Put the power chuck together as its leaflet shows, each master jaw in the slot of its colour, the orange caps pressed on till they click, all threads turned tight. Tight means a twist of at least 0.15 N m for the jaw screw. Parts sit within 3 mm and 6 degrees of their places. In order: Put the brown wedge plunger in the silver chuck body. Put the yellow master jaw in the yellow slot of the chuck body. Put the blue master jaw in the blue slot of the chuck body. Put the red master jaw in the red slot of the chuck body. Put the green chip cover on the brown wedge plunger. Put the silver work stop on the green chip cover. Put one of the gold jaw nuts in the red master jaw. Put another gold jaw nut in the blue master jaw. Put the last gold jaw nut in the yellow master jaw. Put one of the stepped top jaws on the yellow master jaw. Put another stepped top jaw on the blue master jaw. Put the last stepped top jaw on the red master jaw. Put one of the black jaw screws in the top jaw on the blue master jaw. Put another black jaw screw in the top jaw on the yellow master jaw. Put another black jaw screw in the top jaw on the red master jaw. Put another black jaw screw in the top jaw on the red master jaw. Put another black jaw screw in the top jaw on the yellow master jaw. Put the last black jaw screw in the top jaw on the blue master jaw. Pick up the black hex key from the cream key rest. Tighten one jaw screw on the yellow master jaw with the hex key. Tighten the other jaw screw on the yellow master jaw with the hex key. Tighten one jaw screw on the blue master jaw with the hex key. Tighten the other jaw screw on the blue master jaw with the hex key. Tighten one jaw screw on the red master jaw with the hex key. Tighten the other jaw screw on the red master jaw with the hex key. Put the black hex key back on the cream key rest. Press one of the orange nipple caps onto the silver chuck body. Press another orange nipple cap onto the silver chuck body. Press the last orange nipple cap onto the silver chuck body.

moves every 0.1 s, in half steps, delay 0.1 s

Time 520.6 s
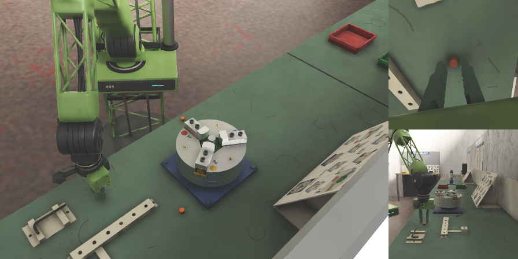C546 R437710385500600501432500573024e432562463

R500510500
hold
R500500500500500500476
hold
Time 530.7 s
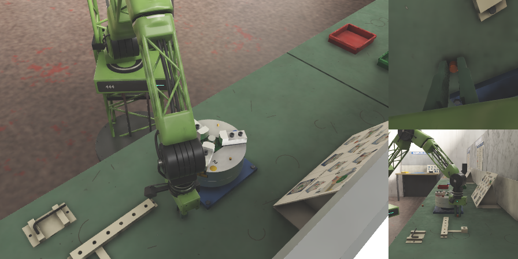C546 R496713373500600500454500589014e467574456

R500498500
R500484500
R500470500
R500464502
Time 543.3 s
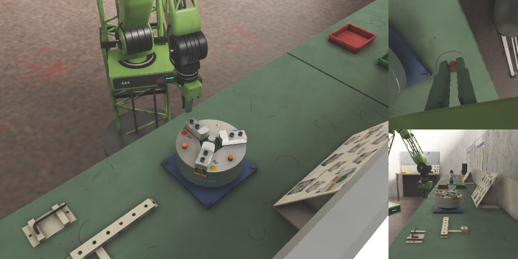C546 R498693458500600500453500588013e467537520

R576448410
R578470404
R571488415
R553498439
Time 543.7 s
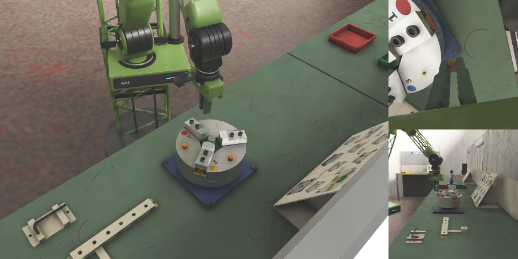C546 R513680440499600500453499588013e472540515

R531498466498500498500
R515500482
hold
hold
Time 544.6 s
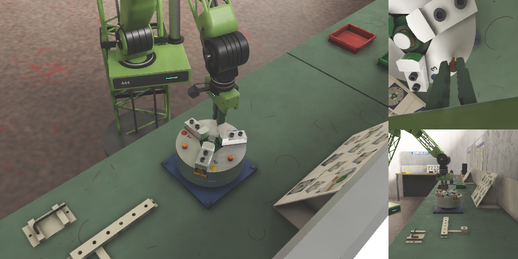C546 R521681431500600500453500588013e477544509

R498510500
R500512500
R502512500
R500510500
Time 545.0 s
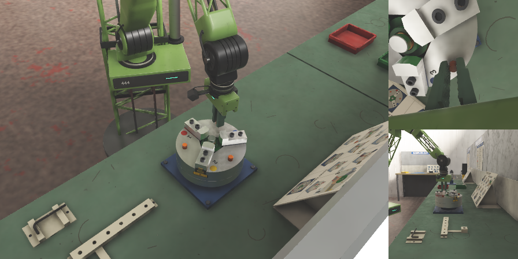C546 R520683431500600500453500588013e477545508

R500510500
R500510500
R500510500
R500512500
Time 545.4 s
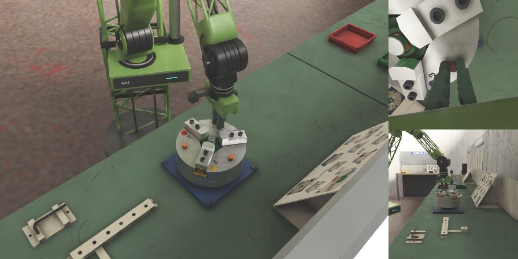C546 R521685431500600500453500588013e478545507

hold
hold
R500508500
R500504500500500500500
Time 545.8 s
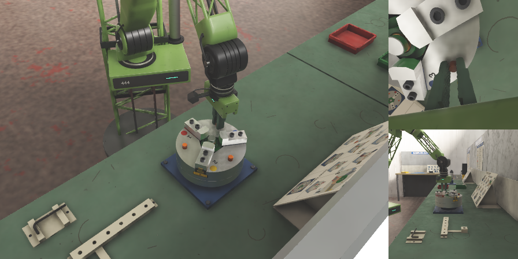C546 R521685431500600500453500588013e478545507

R500500500
R500496500
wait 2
R500498500500500500510
R500500500500500500508
hold
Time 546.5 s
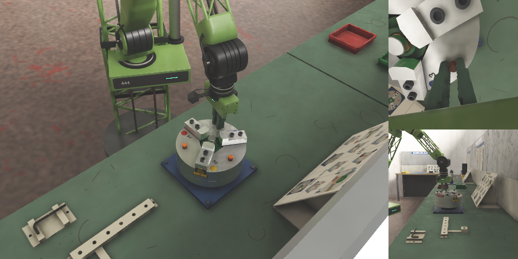C546 R521685431500600500453500588013e478545507

hold
hold
hold
hold
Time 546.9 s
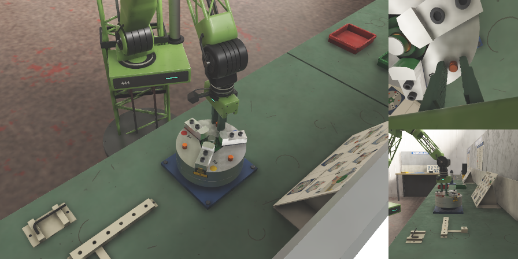C546 R521685431500600500453500588022e478545507

hold
hold
R500482500
R500462502500500500510
R497442508
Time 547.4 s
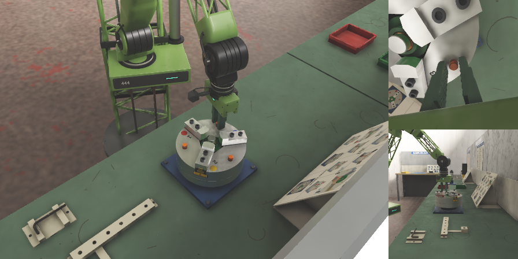C546 R521682431500600500453500588021e477545507

R495428509500500500525
R492412515
R489404519500500500525
R489404521
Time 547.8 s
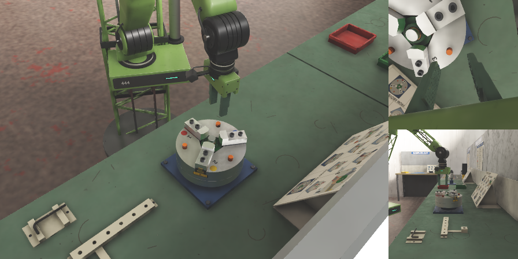C546 R519666434500600500453501588050e472540516

R489410519500500500515
R492430515
R495452509
R497478504
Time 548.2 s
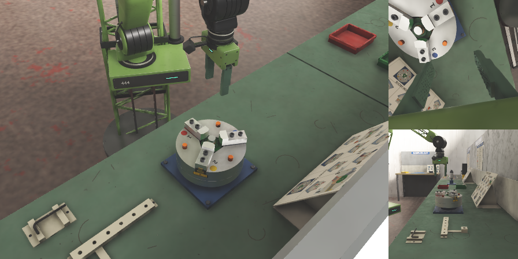C546 R517649437501600499453501588070e466535527

R500492502
hold
hold
hold
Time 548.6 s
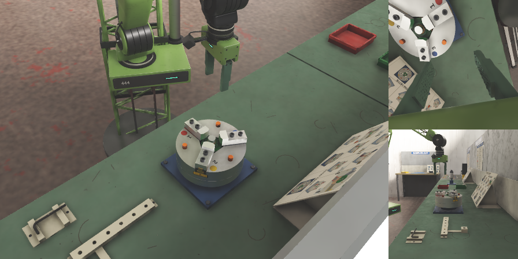C546 R517647438500600500453501588070e465534529

hold
hold
hold
hold
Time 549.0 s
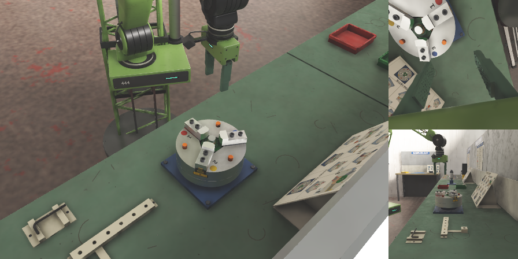C546 R517647438500600500453501588070e465534529

hold
hold
hold
hold
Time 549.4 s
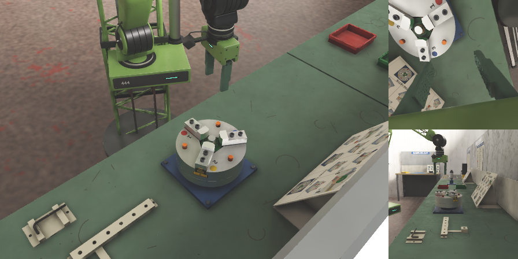C546 R517647438500600500453501588070e465534529

done
